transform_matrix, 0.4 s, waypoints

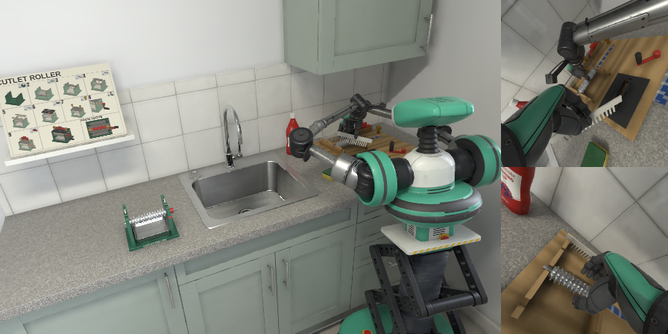R 722 -4 977, -1 -1 -100, 97 26 -1, 47, tips 15 16 124, 21 78 125, 4 78 125, -12 79 121, -27 81 110. L 501 53 1090, 0 0 -100, -97 25 0, 0, tips 16 -40 124, 21 -55 126, 4 -53 125, -12 -50 121, -27 -50 109. Base. Camera -980 808 1805, 87 -15 -47, -20 -98 -7
right matrix: -0.260 0.965 -0.009 0.722 0.966 0.260 -0.005 -0.004 -0.002 -0.010 -1.000 0.977; gripper: 0.047; thumb: 0.015 0.016 0.124; index: 0.021 0.078 0.125; middle: 0.004 0.078 0.125; ring: -0.012 0.079 0.121; little: -0.027 0.081 0.110
left matrix: -0.249 -0.969 -0.001 0.501 -0.969 0.249 -0.005 0.053 0.005 -0.001 -1.000 1.090; gripper: 0.000; thumb: 0.016 -0.040 0.124; index: 0.021 -0.055 0.126; middle: 0.004 -0.053 0.125; ring: -0.012 -0.050 0.121; little: -0.027 -0.050 0.109
base: 0.000 0.000 0.000

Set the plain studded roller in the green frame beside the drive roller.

right matrix: -0.260 0.965 -0.011 0.723 0.965 0.260 -0.008 -0.005 -0.005 -0.013 -1.000 0.955; gripper: 0.034; thumb: 0.015 0.022 0.124; index: 0.021 0.070 0.125; middle: 0.004 0.070 0.125; ring: -0.012 0.071 0.122; little: -0.027 0.077 0.110
left matrix: -0.249 -0.969 -0.001 0.502 -0.969 0.249 -0.004 0.053 0.005 0.000 -1.000 1.090; thumb: 0.016 -0.065 0.112; index: 0.020 -0.041 0.120; middle: 0.005 -0.047 0.123; ring: -0.012 -0.047 0.120; little: -0.028 -0.050 0.110
